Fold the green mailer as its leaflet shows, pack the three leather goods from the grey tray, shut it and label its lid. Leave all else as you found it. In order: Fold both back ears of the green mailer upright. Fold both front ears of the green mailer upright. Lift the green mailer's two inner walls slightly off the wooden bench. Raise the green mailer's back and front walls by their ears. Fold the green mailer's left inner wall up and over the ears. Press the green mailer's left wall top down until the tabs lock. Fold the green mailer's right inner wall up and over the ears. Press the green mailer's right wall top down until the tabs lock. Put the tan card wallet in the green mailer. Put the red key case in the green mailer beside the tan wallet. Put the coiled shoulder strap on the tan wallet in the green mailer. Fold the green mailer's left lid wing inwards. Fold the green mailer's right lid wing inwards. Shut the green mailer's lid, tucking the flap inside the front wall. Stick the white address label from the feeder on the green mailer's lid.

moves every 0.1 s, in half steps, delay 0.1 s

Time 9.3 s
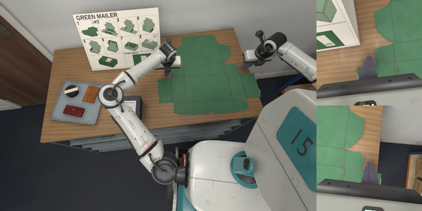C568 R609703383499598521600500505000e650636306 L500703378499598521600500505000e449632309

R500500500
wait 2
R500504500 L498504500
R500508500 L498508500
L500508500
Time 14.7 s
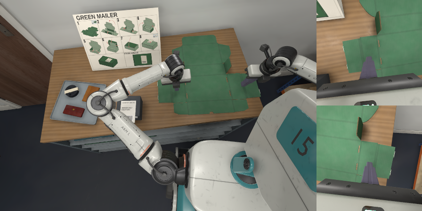C568 R603695348492599511600508505000e667630293 L510695343507599512600492505000e439630299

R554522400492500486500 L459522396491500513500
R550524408494500489500e542498453 L464524403492500511500
R529530443495500493500 L479528441
R506532481 L496532479
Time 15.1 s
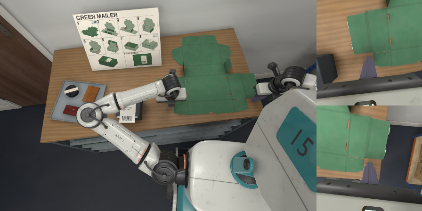C568 R612699330499600509600500504000e674630285 L503699325500600508600499505000e434631292

R496528497 L504528499
R496516499 L504516501498500502500
hold
hold
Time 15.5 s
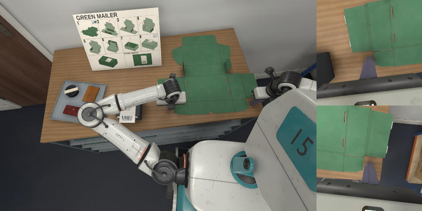C568 R612704329500600507600500504000e675632285 L503704324499600507600500505000e434633293

hold
R488500500 L510500500
R480500498 L520500502
R480500498 L520500502
R486500499 L516500501
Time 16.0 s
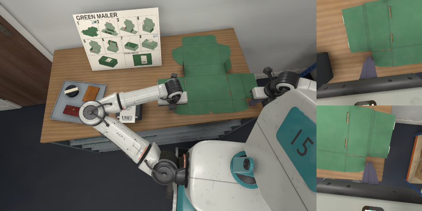C568 R609704329500600507600500504000e674631286 L505704324499600507600500505000e435632295

R488496500 L512496500
R488490500 L512490500
R486482499499498504500 L512482500
R484476499 L514476501
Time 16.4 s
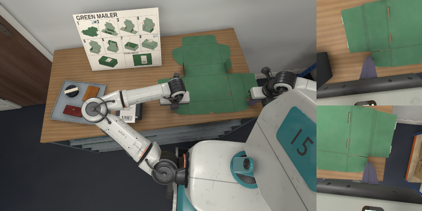C568 R609703329502600507600498504000e672630287 L506703324497600507600502505000e437631297

R482472499 L518472501
R478468500 L520468502e508482502
R474464499 L524464503e512476502
R476468499499500506500 L522470502501500494500
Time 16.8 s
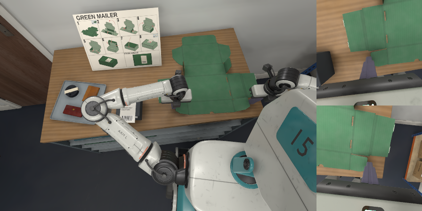C568 R607697329502600507600498504000e671628288 L508697324498600507600502505000e438628297

R508498502499500514500 L488498500501500486500
R542528504500500522500 L455528500502500478500
R540546502499500528500 L460546498503500472500
R515548499498500530500e548546450 L486548497502500470500
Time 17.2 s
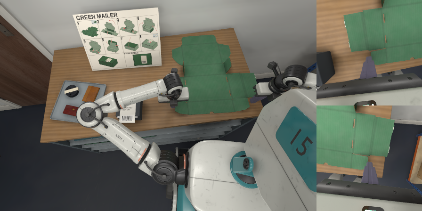C568 R609696329493600506600507505000e676631283 L506696325507600507600493505000e432632290

R488532500499500528500e526530470 L512532500501500472500
R474508499499500526500e514518482 L528508503503500476500
R474488499499500526500 L528488501503500476500
R478476500499500526500 L522476500501500474500
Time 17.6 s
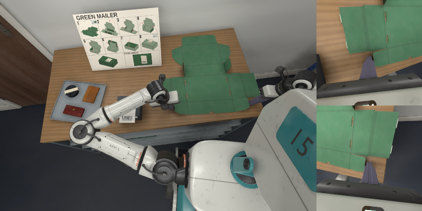C568 R607703329470595505595530505000e684639274 L507703325529595508595470505000e424642278

R474474499497500524500 L524474501501500476500
R468482498499500518500 L528482501501500482500
R462486497499500506500 L536486503501500494500
R458480496502500492500 L542480502498500508500
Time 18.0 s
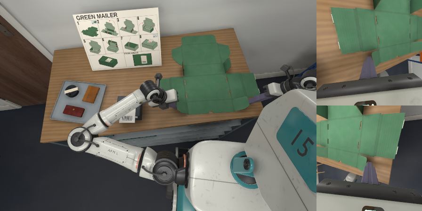C568 R603698329456590505590543504000e685641272 L512698325543590509590457505000e423644274

R449472498503500474500 L550472504497500526500
R443466497503500464500 L556466505497500536500e580408615
R440474496501500474500 L558474505499500526500e578422590
R442492495 L560490505500500508500e556456556
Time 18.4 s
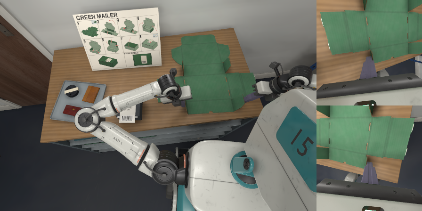C568 R593692329471596506596528505000e675632284 L522692325527596508596472505000e434631293

R442510495499500504500e468492528 L558510503501500494500
R443522497500500512500e482504519 L557522503503500486500
R454534497499500516500 L546534503501500484500
R466540497499500514500 L536540503501502486500
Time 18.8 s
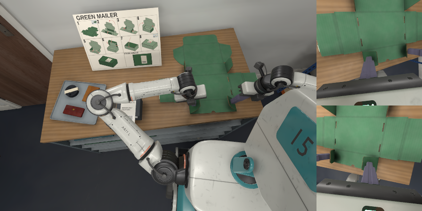C568 R579694328471596505596529505000e667630293 L536694326528595509596471505000e444627303

R478538498500500508500 L522538500
R486528497501500504500 L510528500501500496500
R494514499 L504516499
R502502502500500500500 L498502502500500500500
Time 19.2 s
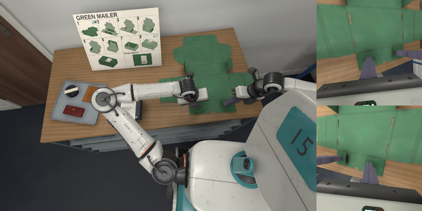C568 R575701328466594505594534504000e667633294 L540701326533594508594466504000e445630305

R520480512500500492500 L478476510498500510500
R543458529501500482500 L455456524499500518500
R558458548500500480500 L436458538498500520500
R569474562498500479500 L423474552496500520500e490488486
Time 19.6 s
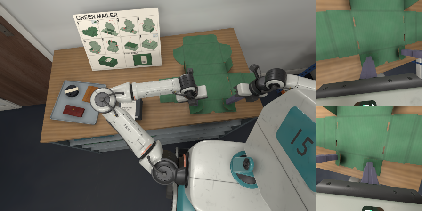C568 R581695332473596506596526505000e665630294 L534695330526596508596474504000e444627303

R576488572498500481500 L417488561495500517500e490496488
R579496574497498483500 L413496563495500515500e491504492
R584504569499498484500 L406506555495500515500e487510491
R591512558499500484500 L401512546497500516500e484512487
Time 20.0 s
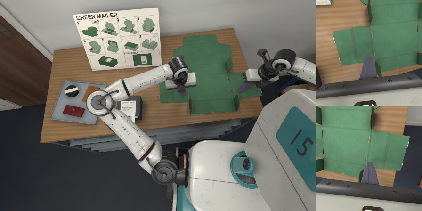C568 R595693345485599503599515505000e664629295 L518693341515599505599485505000e442627301

R600518542499500485500 L396516531497500514500e476516477
R604520530498500487500 L393520518495500513500e471520472
R605522526498500487500 L392522512495500513500e471520470
R597524523498500489500 L400526509498500512500e477516473
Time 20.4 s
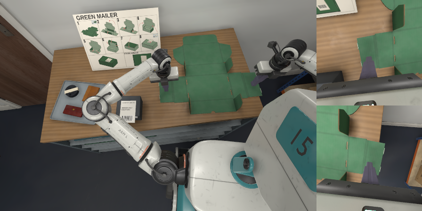C568 R620697355496600501600504505000e667631293 L493697349504600501600496505000e435632295

R560530514499500494500 L440530507e485514483
R520532504 L481532502499500504500
R498524502500500498500 L502524500
R496514501 L504514501
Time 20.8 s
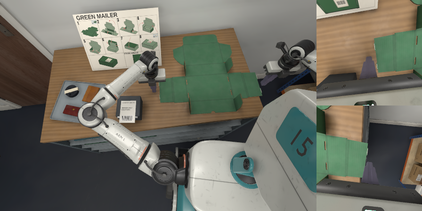C568 R630703357499600500600501505000e668634293 L482703350500600499600500505000e434634293

R496506499
L502502500
hold
hold
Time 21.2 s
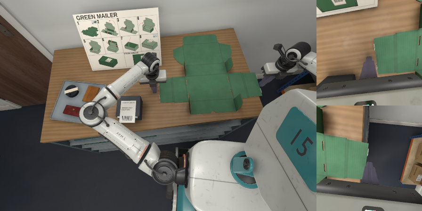C568 R630704357500600500600500505000e668635293 L482704350500600500600500505000e434634294

R497498506 L516500501
R494498509 L530500502
R491500506 L528500503500498500500
R490500500 L518498503
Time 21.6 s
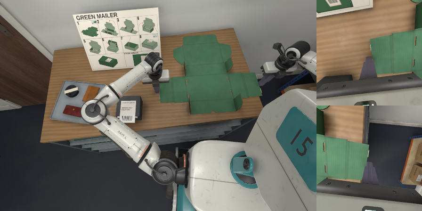C568 R629704359500600500600500505000e667634294 L487704351499600500600501506000e436634296

R490496498500498500500 L512496502
R488492500 L510492500
R488486500501498506500 L510486500502502492500
R486482499500500512500 L512482502502502488500
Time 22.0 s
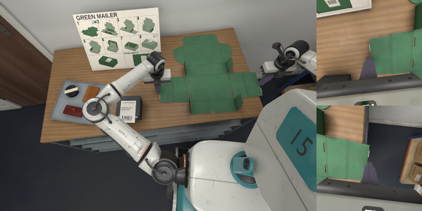C568 R629703359501600500600499505000e667634294 L487703351498600499600502506000e436633297

R484478499499500516500 L514478503503500484500
R482476499498498520500 L516474501502500480500
R478472498500498522500 L520470502503500476500
R472470499500498522500 L524468503503500476500
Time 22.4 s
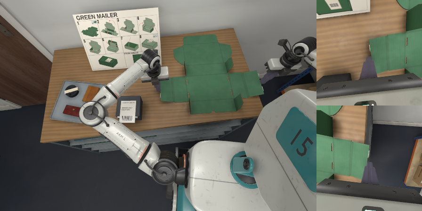C568 R628698358489599499599511505000e669634292 L489698351511599501599489506000e433634293

R466470497498500520500 L532470502502502480500
R460472496499498518500e498492500 L538472503501502484500
R456476498 L542474504500500488500
R460480496 L538478503501500494500
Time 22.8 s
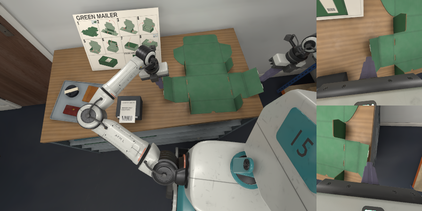C568 R623691358479598499598521505000e669633291 L493691351520598501598480506000e433634292

R494472499499500496500 L504472501499500504500
R526460505500500488510 L474458495502500513510
R516442521507500485509 L481442480509500516509e499470485
R488440539513500484515 L509440463517498518515
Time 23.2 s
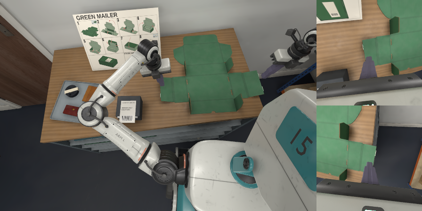C568 R623683359485599500599515505000e667629292 L493683350515599502599485506000e434631293

R456460551515502487500 L540460453519498516500
R434484555512502490512 L561484449516498513511
R422502556510500492500 L577502450513500509500
R418514555509500494506 L583512451511500506507e536464525
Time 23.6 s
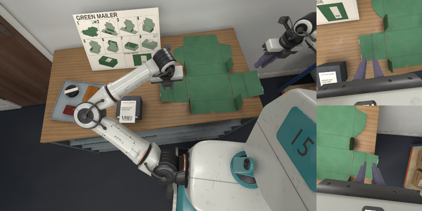C568 R610676372495599509600505506021e651623301 L505676339503598517600496506021e437623293

R416518555507500495500 L585516449509500504500e545458529
R418518555509500496507 L588516448507500503506e556454535
R416518555509500496500 L587516450509500504500e570452540
R423516550509500498500 L580516452509500504500e574454537
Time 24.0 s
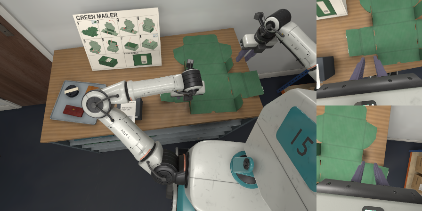C568 R592680384498599514600501506034e630625310 L523680327499597526600500506034e449613300

R451510531 L551512469
hold
R499500504
hold
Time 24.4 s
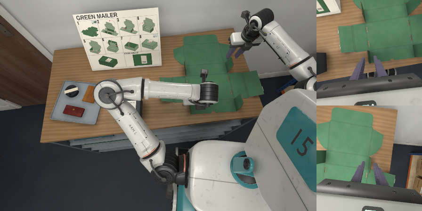C568 R586681388499599516600500506034e621627311 L529681323498596528600500506034e456609303

hold
R501520504502500500500 L502516498502500500500
R501538506 L502534498506500501500
R500544508504502499500 L502540498506502501500
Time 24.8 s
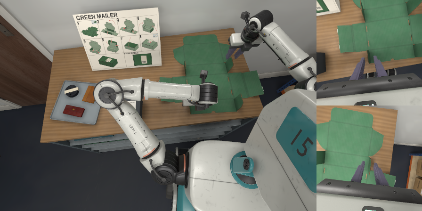C568 R586685389499599517600500506034e623629312 L530685323498596529600500506034e457610304

R500542508 L501538496506502499500
R500542508504500501500 L501540496506500499500
R500540508 L501538496506500501500
R501526504502500500500 L500522498
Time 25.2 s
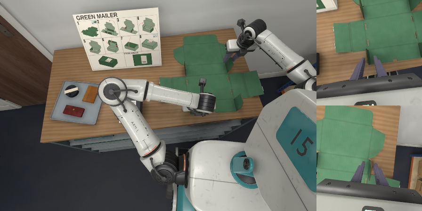C568 R586694390499598520600500505034e625632312 L530693322498594534600500505034e459612307

L500506498
hold
R500498500500500500465 L500500500500500498466
hold
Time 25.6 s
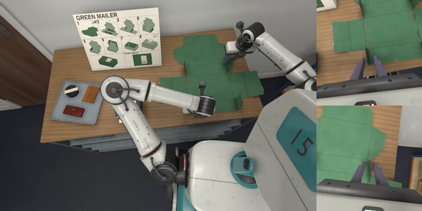C568 R586695391499598520600500505034e626633313 L530694322498594534600500505034e459612307

L500500500500500500500
R500500500
hold
hold
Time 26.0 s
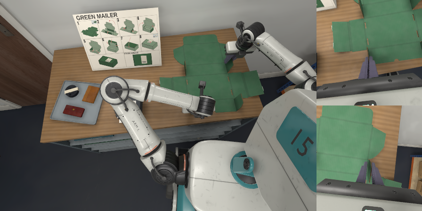C568 R586695391499598520600500505002e626633313 L530694322498594534600500505002e459612307

hold
hold
R499494496508498502500 L501494504494498501500e498496498
R498486491518498501500 L502488511488496500500e497496495
R499482485524496503500e565466478 L503486517486496497500
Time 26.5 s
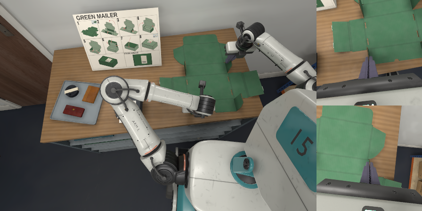C568 R586695390499597523600500505002e628632312 L530694322498595532600500506002e459612307

R498482479526496503500e568468472 L502486521486496497500
R495484473528494503500e566476472 L501486529486494497500
R494486470527492505500e561480471 L503486535487494495500
R491490464525490507500 L503488539489492496500
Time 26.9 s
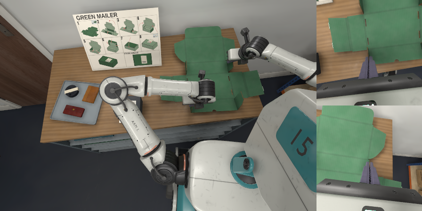C568 R587690387499588548600498505003e645624304 L530691326497599515600502507003e458614308

R488492459523488507500 L504492544491492494500
R486498457521488506500 L507496548493492493500
R482502456519488506500 L507500548493492493500
R484506456518488503500 L506508544493492493500
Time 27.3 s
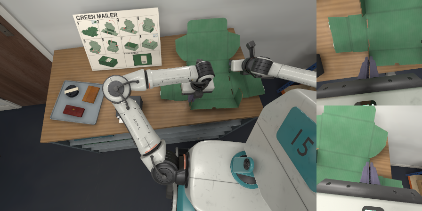C568 R588688382496574567600499507003e655622299 L529689332497600501600503509005e459618311

R484508458515486505500 L504516544495492493500
R485512460513488505500 L505522540495492495500
R485516460509488504500 L503530535495492495500
R485518462506486503500 L502534533
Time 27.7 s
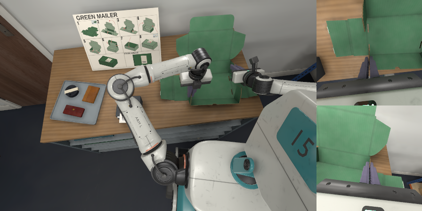C568 R588688376494561579600499508003e660625297 L529690338499600491599502512006e462621314

R484518466504488503500 L503538527
R482514476 L505532517
hold
hold
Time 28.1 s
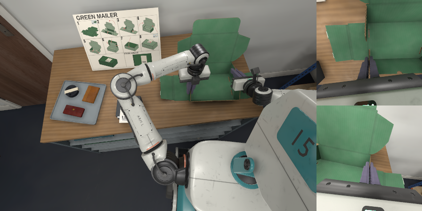C568 R589689372493556583600500509003e662628296 L529692342500600490599501512005e462622315

hold
R485510485492494498500 L503536515502504498500
R489510482494502499500 L501550529503510496500
R494510480494506501500 L500558533503512496500
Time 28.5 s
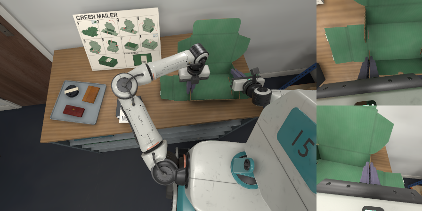C568 R588689371495556582600500506002e660628297 L529695345500599489600501507004e463624316

R497512483494508501500 L500554533504510499500
R497516483494504499500 L500538520504506501500
R497522483494500499500
R496528479494498499500e500500502
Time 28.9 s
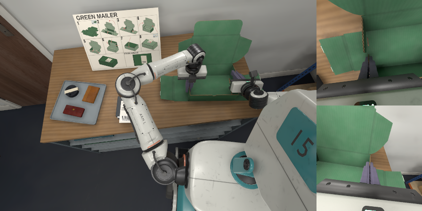C568 R589689369500556583600500501002e659627298 L528701349500599488600500501003e464627318

R496534477494496499500 L501516504
R496536477
R496536479
R495532485
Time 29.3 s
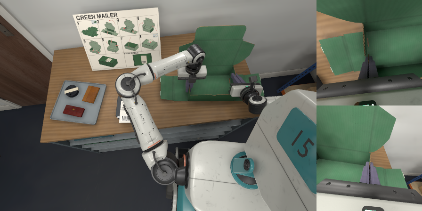C568 R589692365500553585600500500003e658629299 L528701349500599489600500501002e464627318

R496528489490498500500
hold
hold
R497526493480496498500
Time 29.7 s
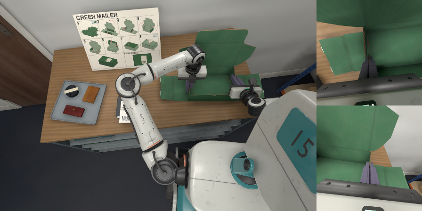C568 R589693365500553585600500500002e658629299 L528701349500599489600500501002e464627318

R498528491470496498500
R498530489468498498500
R496530489470498498500 L502514502504498501518
R498526491478496500500 L500508500502498500500
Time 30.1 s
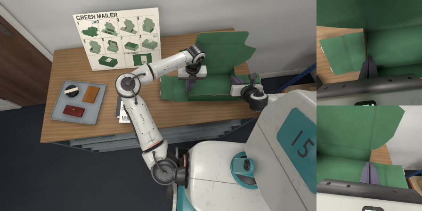C568 R589694364500564577600500500003e658627298 L528701349500599490600500501002e464627318

R497522495486496499500 L500502500500500500500e500492498
R497522495 L500500500
L500492500
L500456500
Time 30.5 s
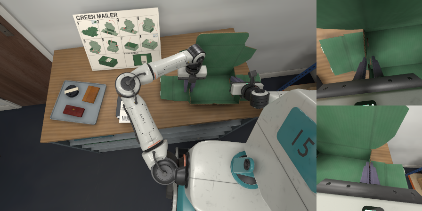C568 R589695363500567575600500501002e659626298 L528700349500599490600500500020e464626317

L496414501500500500497
L481398504502500498500
L458410506507500497490
L422450513513500494500e434488451
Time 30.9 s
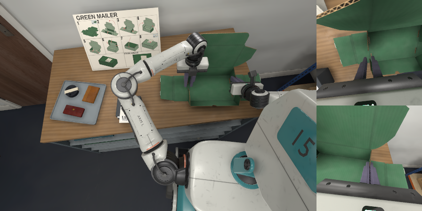C568 R589695363499567574600500501002e659626298 L524680349501600493600499501010e461620313

L393488518520500492496e405512435
L378506519522500490500e394534425
L380512518522500492495e405544423
L397534515514500492500e429548435
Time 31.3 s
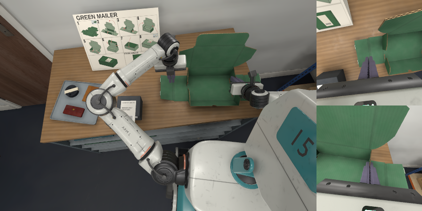C568 R589695363500567574600500501002e659626298 L499679353509599509600491500000e439626297

L417560510503500494500
L436580506493502495500
L453586501489502496500
L476572499
